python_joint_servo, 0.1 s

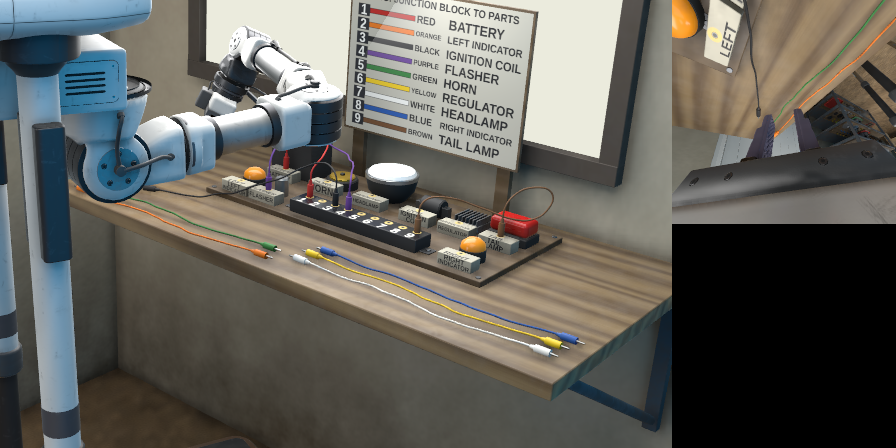R joints -1 93 -85 85 116 -85 111, 573 438 119, -39 19 -90, -42 -91 0, 28. Torso joints 626. Base. Camera -218 -1372 727, 49 80 -36, 86 -51 5
arm.servo_j([-0.017, 1.621, -1.489, 1.476, 2.030, -1.491, 1.933])
arm.gripper.move(0.028)
torso.move(0.626)
base.move(0.000, 0.000, 0.000)

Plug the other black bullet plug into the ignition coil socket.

arm.servo_j([-0.046, 1.560, -1.478, 1.432, 2.074, -1.405, 1.996])
